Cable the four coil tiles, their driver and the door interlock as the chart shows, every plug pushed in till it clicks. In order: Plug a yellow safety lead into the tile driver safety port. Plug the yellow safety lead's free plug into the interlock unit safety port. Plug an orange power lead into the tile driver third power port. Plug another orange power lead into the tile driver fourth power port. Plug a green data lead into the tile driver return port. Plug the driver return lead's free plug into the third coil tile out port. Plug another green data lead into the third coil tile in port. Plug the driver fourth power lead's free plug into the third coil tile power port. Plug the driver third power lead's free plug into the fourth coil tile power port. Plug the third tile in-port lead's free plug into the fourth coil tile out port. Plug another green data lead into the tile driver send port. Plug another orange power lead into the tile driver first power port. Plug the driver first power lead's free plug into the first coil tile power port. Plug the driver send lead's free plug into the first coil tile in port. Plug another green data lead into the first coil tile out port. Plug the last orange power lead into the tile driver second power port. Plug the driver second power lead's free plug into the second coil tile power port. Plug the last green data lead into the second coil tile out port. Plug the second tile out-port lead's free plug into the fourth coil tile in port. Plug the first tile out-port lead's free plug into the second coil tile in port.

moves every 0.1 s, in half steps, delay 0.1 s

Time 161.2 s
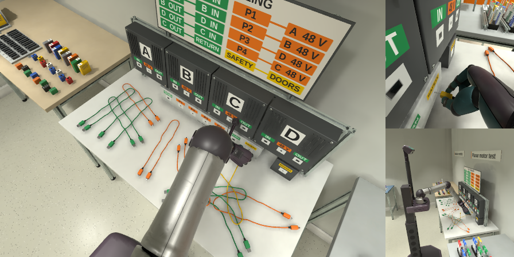C555 R565726374534585541577500437002t517535624i516558626m506545563r490543556l478542551e512614317

hold
Rt501511497i502486495
Rt502513496i503484494
Rt502516494i503481492
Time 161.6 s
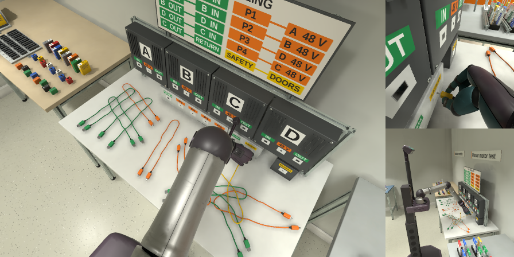C555 R566726375534585541577500437002t516535624i516558626m506545563r490543556l478542551e512614317

Rt503519493i504479491
R502498501t503524490i505474488
R503496503t504528488i506471485
R505496505i506470485
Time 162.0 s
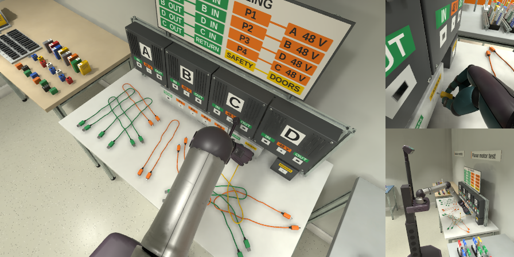C555 R566726375534585541577500437001t516536624i516557625m506545563r490543556l478542551e512614317

R506496508
R508496508
R507496512
R508496515
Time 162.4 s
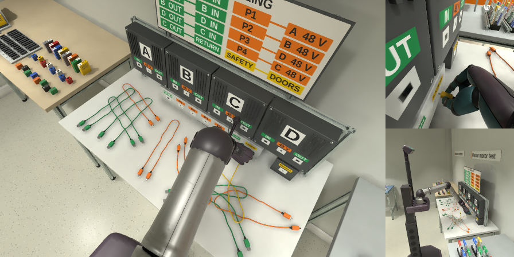C555 R566726376533585541577500437000t516536624i516557625m506545563r490543556l478542551e513615317

R509496519
R511498520
R511496520
R508498517
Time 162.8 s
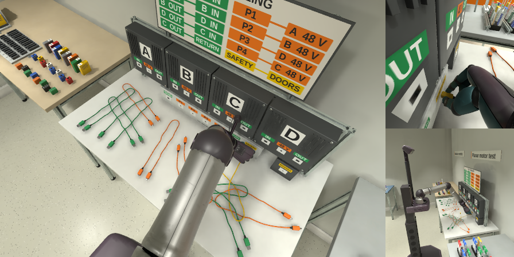C555 R567726377534585540577500436000t515537624i516558626m506545563r490543556l478542551e513617317

hold
hold
Rt505527487
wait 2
R503498503t503514495i503483494
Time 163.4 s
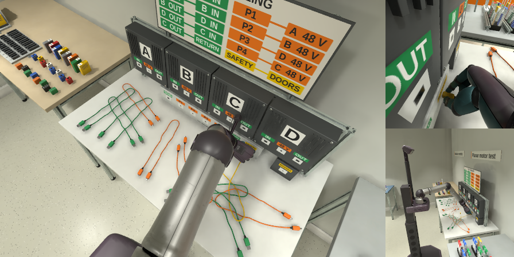C555 R567726378534585540577500436000t513538623i516559626m506545563r490543556l478542551e513617317

R499498496t501500500i500499500
Rt501497501i500502500
R499498496t501496500i500503499
R496492491t501491500i499507499m500500502r500499502l500499501
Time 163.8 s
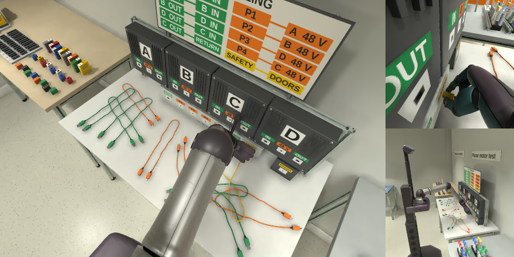C555 R567726378534585541577500437004t513535623i515562626m506545563r490543556l478542551e513616317

R490480485t501491501i499507499m500498506r500496504l501497503
R477468471t501495501i499505500m500499504r500499505l500498504
R464460459i500501500m500499507r500499503l501498506
R452460448t501500500i500499500m500500505r500501505
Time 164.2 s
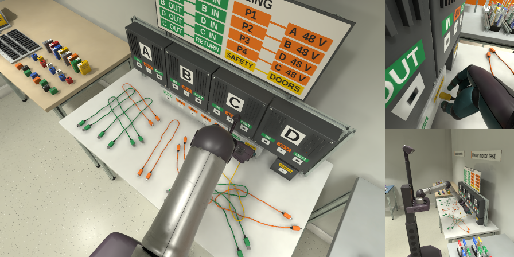C555 R565722375534585541577500437014t514527624i515568626m506544568r490541560l478540555e512610317

R445462442500498500500m500500505l501500504e471430492
R446470446500494500500l500500502e469436492
R448478455500488500500i500499500m500500502r500500502l500500502e469446493
R456486465500480500500m500500502
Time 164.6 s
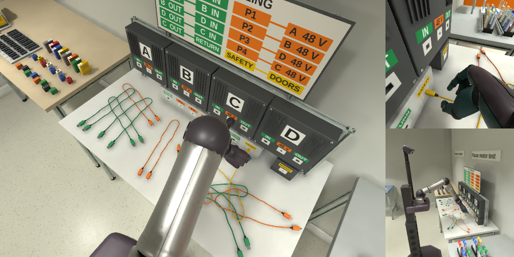C555 R556717367532585542579500439013t515527624i515567625m507544573r490541564l478539559e507600315

R461492475500472500500r500499501
R465498484502464501500r500499501
R470502490502460501500
R471504494502456501500
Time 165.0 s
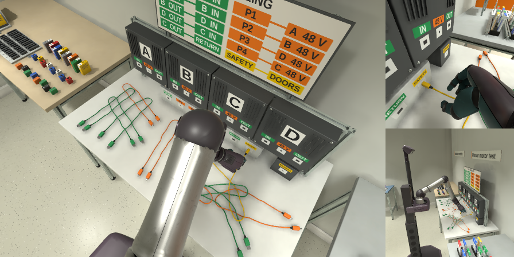C555 R550717364525584548589500453013t515527624i515567626m507543574r490540566l479539560e504595315

R472506496502456501500
R475506499502454501500
R475506499502456501500
R477506500502458501500
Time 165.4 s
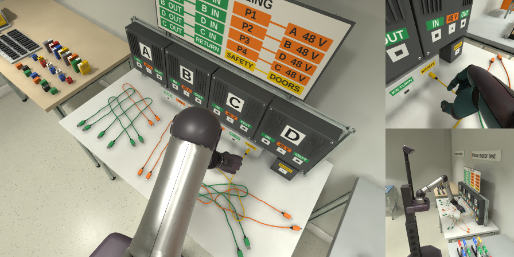C555 R545718364512584553597500476013t515527624i515567626m507543574r490540566l479539560e503593314

R480506499502460501500
R480506499502464501500
R481506501502466501500
R481504501502466501500
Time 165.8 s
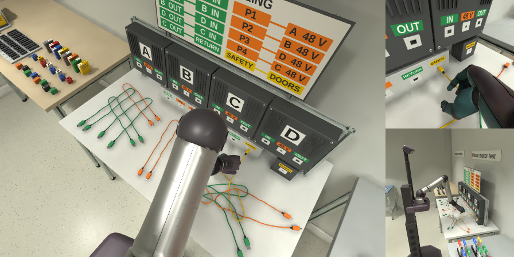C555 R542719365501584555600501497013t515527624i515567626m507543574r490540566l479539560e507592313

R481504501502466501500
R481504501502464501500
R479506501502460501500
R479506501502458501500
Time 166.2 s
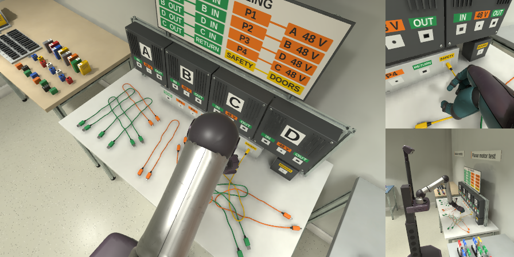C555 R538720365490583555599501516013t515527624i515567626m507543574r490540566l479539560e512593310

R477506502502454501500
R477506502502454501500
R474506503504454501500
R474510505504454501500
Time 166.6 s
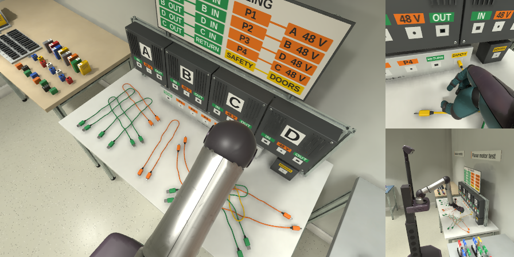C555 R534721366477583551592501540013t515527624i515567626m507543574r490540566l479539560e521595306

R473512507504454501500
R475518510502460501500
R476520510502468501500
R480522511
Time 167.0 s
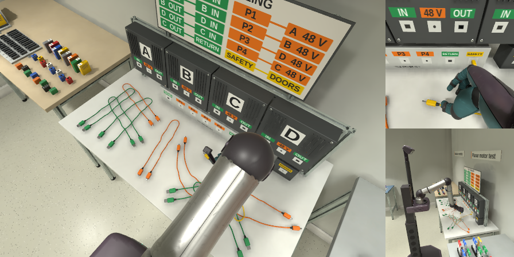C555 R529724367466582546580500559013t515527624i515567626m507543574r490540566l479539560e528598302

R485522510
R489514509
R493508504500498500500
hold
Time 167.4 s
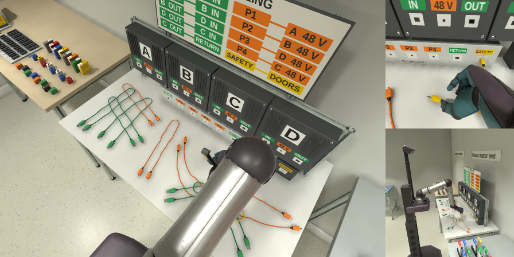C555 R527727369464582544578500563013t515527624i515567626m507543574r490540566l479539560e529602303

hold
hold
R493518511502498501500
R484538521
R478552527
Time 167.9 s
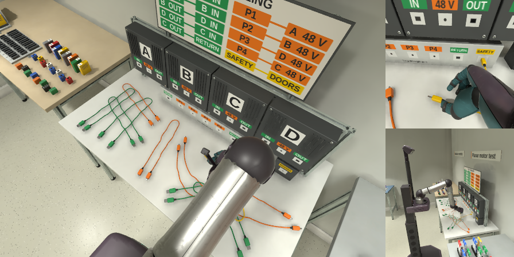C555 R527728370464582544577500563013t515527624i515567626m507543574r490540566l479539560e529604304

R478552527
R483536518
hold
R498506501500500500500
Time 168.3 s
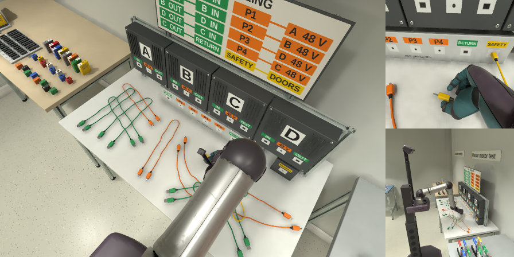C555 R523736374463582544577500564013t515527624i515567625m507543574r490540566l479539560e527611307

R499504498
hold
hold
Rt499504500i500495500
hold
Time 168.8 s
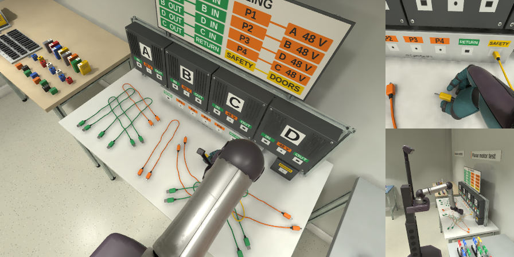C555 R523736374463582544577500564013t516527624i515566625m507543574r490540566l479539560e527611308

Ri500495500
Rt499504500i500494500
Rt499504500i500494500
Ri501493500
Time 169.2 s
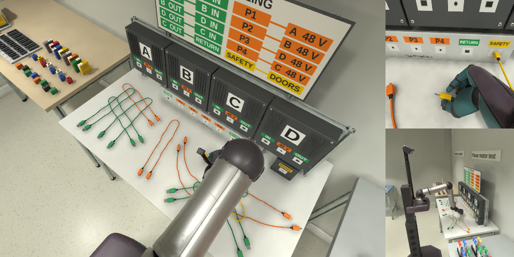C555 R523736375463582545577500564006t516531624i515561626m507544574r490540566l479539560e527611308

Rt499504500i501493499
Rt499501500i500497499
Rt500508498i501491497m500500499r500500499l500500499
Rt501514495i503484494m500500497r500500497l501500497
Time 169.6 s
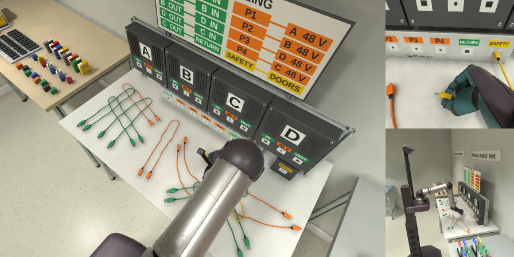C555 R523736374463582544577500564003t516533625i516558626m507544574r490540566l479539560e527611308

Rt501520492i504479491
Rm500500497r500500497l501501497
Ri503479491m500500497r500500497l501500497
Rm500500497
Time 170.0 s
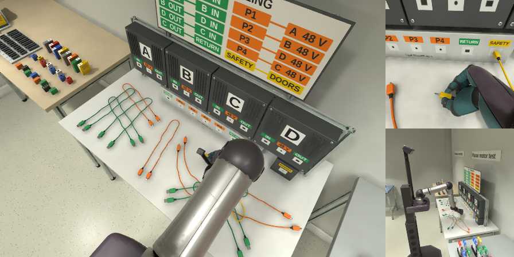C555 R523736374463582544577500564001t516534624i517556626m507544571r490540562l479539556e527611308

Rm500500497r500500497l500500498
hold
Rm500500497r500501497l500500498
hold
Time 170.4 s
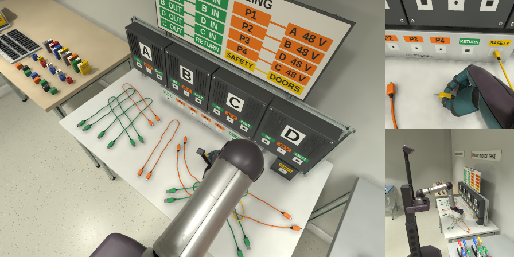C555 R523736374463582544577500564000t516535624i519556626m507544566r491541558l479539553e527611308

Rt501519494m500500497l500501498
R501488496m500500497r499501498
R501466496
R508442492500506500500t502516494i500482492m500501498r499501499l500501499e488446492
R519426484500514500500t503511497i498488496r500502499e482430489
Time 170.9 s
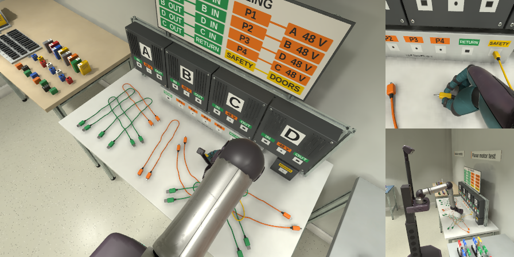C555 R523734374463582544577501564001t515534624i519556626m507544563r490542556l478540552e527607307

R534432474500524500500t504509498i499490497l500501499e478430490
R551450464500536500500
R564470455500544500500
R571482451500550500500t501510497
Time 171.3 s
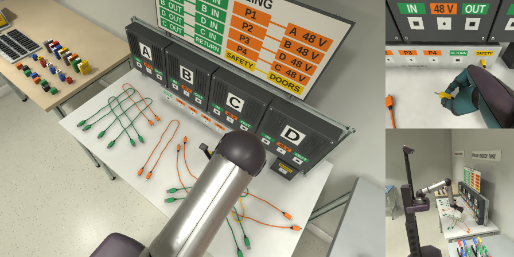C555 R529724371469582549585501553002t518534625i516557626m507545562r490543556l478542551e524598306

R572488447500552500500
R574490448498552499500
R572490449498552499500t500511496i501488495
R574490450499552498500t501513495i502486494
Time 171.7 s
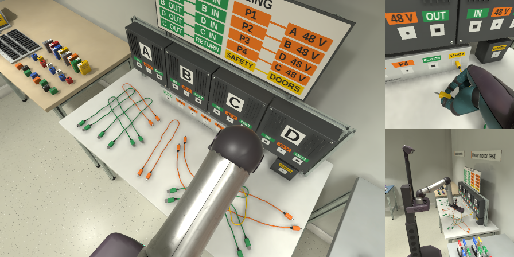C555 R541722363484582555596501527002t518534625i517557626m507545562r490543556l478542551e521595306

R574492450499552498500t501516495i503484494
R574492450498552499500t500514495i502487495
R573492452500552500500t500512496i501489496
R573490452500554500500t499509498i500490497
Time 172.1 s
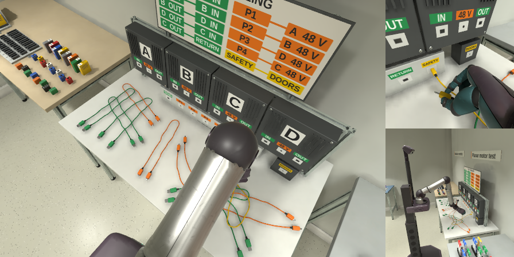C555 R554721356500582557600501499002t518534624i516557626m507545562r490543556l478542551e519594307

R573490452500554500500
R573490452498554499500
R573492452498552499500
R573492452498552499500
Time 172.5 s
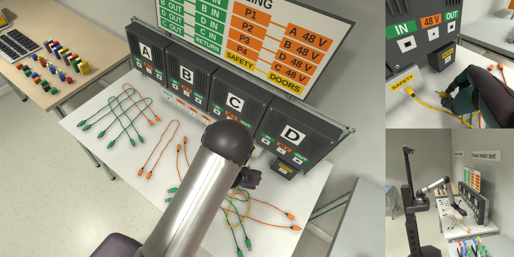C555 R566719349517582554595501470002t517534625i516557626m507545562r490543556l478542551e517594308

R573492452498552499500
R573490452500552500500t499510497
R573494460499550502500
R571500468499546502500
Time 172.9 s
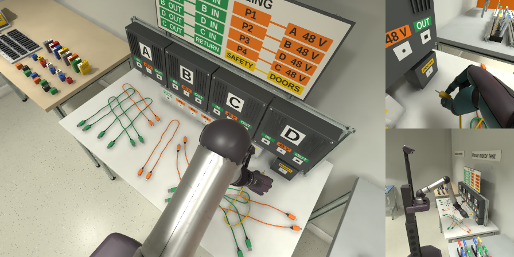C555 R579718342531583547583500445002t517533625i516557626m507545562r490543556l478542551e518595308

R568512485499538502500
R565526503498528499500t499511496i502489496
R558536522498520499500t499513495i502487495
R550542530t499515495i503485494
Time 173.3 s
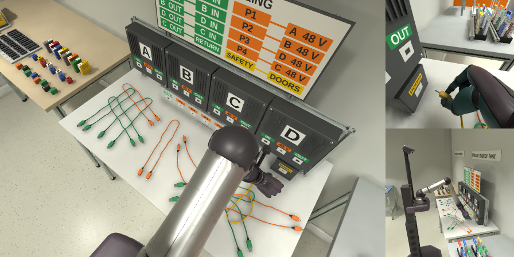C555 R590721340539583540571500429002t517533625i516556626m507545562r490543556l478542551e523602308

R536534528t499517494i503484493
R520522518t499519493i503482492
Rt500521492i503480491
R504502501t500519493i503482493
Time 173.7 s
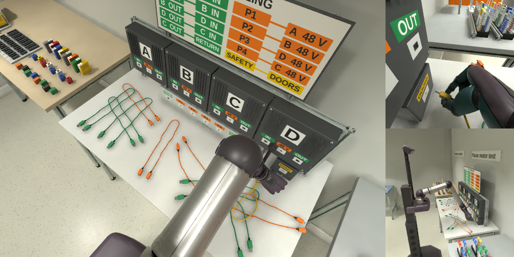C555 R595726344541583537568500426002t517534624i516556625m507545562r490543556l478542551e526609308

Rt499513496i501488496
Rt500509498i497491497
hold
hold
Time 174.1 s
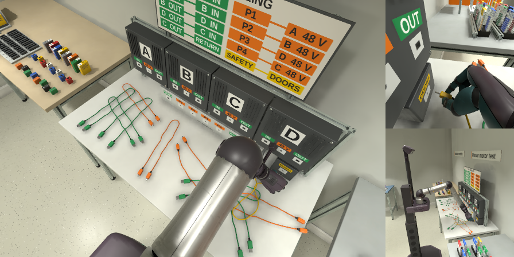C555 R596726344541583538568500427002t516534624i516557626m507545562r490543556l478542551e526609308

R502500501500492500500
R505500504499486502500
R509500505499480502500
R511500505499478504500
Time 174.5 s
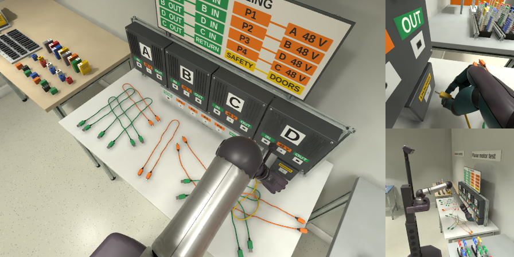C555 R596726345539583539571500430002t516534625i516557626m507545562r490543556l478542551e526609308

R511500507499478504500
R509500506497478503500
R505500504498484501500
hold
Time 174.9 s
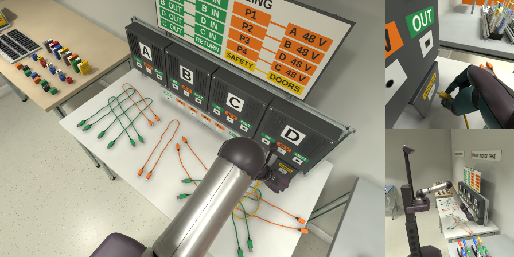C555 R597727347532585542579501438002t516533625i516557626m507545562r490543556l478542551e527608307

hold
hold
hold
R503498497500492500500
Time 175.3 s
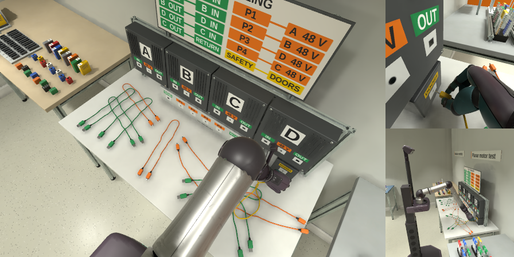C555 R598727347531585543580500441002t516533625i516557626m507545562r490543556l478542551e527608307

R505498495500484500500e493496504
R507498498500484500500
R506498502
R505498505
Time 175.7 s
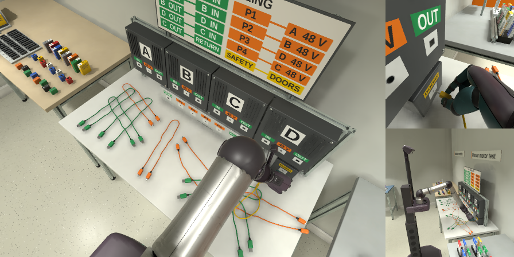C555 R598727347528585545584500446002t516533625i516557626m507545562r490543556l478542551e526608307

R507498506
R507496506
R505494504
hold
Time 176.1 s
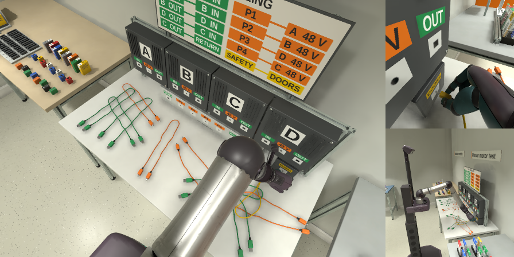C555 R599726348528585545585500447002t516533625i516557626m507545562r490543556l478542551e527608307

Rt500511496i502489496
Rt500513495i502487495
Rt501515495i503485495
Rt501518494i503484494
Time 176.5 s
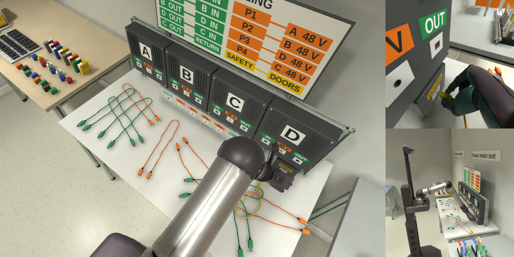C555 R599726348528585545585500447002t516533624i516556626m507545562r490543556l478542551e527608307

Rt501520493i503482493
R500498500t501521492i503480491
hold
hold
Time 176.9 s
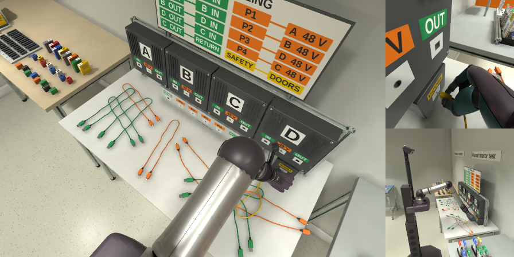C555 R599726348528585545585500447002t516534624i517556626m507545562r490543556l478542551e527608307

hold
hold
hold
hold
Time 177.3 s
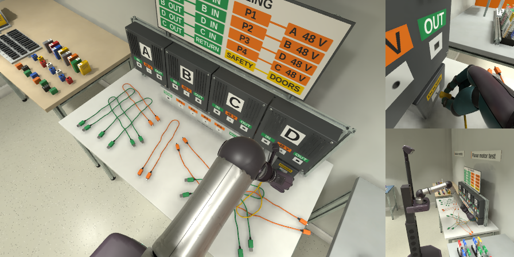C555 R600726348528585545584500447001t516534624i519556626m507545562r490543556l478542551e527608307

hold
Rt502520492
hold
hold
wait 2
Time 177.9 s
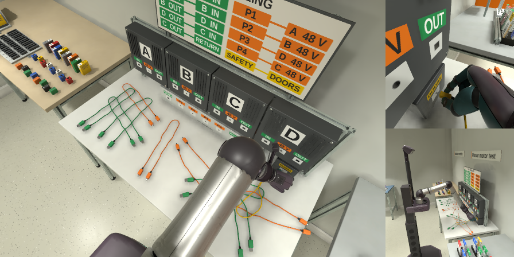C555 R600726348528585545585500447001t517534624i519556626m507545562r490543556l478542551e527608307

Rt503520493
hold
R499498504t504528488i503472486
R498498506t504530487i503470485
R500498508t504530486
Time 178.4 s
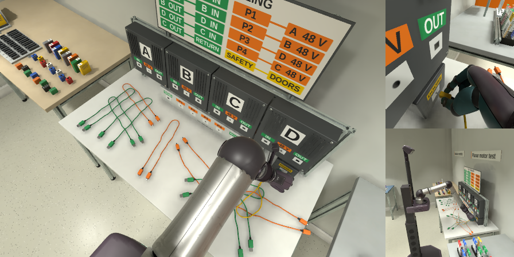C555 R599726348528585545585500447001t517534624i517556626m507545562r490543556l478542551e527608307

R502498509t504531486i506471485
R503498513
R504498516
R505498518
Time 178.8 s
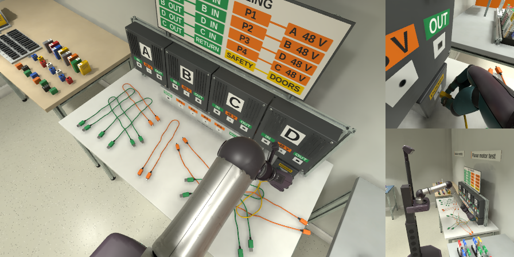C555 R600726349528585545585500447001t518535624i516556626m507545562r490543556l478542551e527609307

R509498521
R509498521
R509498521
hold
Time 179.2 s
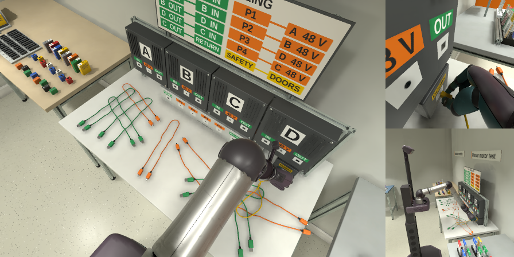C555 R601726350528585544584500446000t517535624i516557626m507545562r490543556l478542551e528610307

Rt504529487
hold
hold
R501500504t502515495i503484494
R499500496t501500500i500499500
